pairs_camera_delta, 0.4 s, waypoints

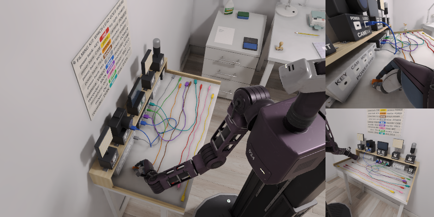R -127 281 1363, -71 25 65, 31 -72 62, 2, tips 13 29 105, 13 50 106, 6 38 53, -9 37 47, -17 32 45. Base. Camera 2048, 0 -62 -78

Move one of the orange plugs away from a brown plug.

position x=+3 y=+9 z=+11 rotation rx=-0.1 ry=+0.1 rz=+0.0 grip=-2 thumb thumb_x=+1 thumb_y=+12 thumb_z=-4 index index_x=+2 index_y=-12 index_z=-4 middle middle_x=+0 middle_y=+0 middle_z=+0 ring ring_x=+0 ring_y=-1 ring_z=-1 little little_x=+0 little_y=+1 little_z=+0 | base forward=+0 left=+0 turn_left=+0.0
